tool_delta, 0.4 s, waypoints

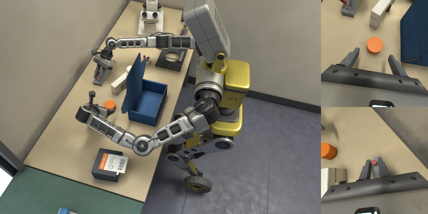R -330 1063 980, -41 74 -53, -79 0 61, 21. L -256 1042 746, 22 71 67, 95 0 -31, 84. Base. Camera 1112, 2 81 59, 100 -3 0

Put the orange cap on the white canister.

R500500500500500500489 L500500500 B500500500
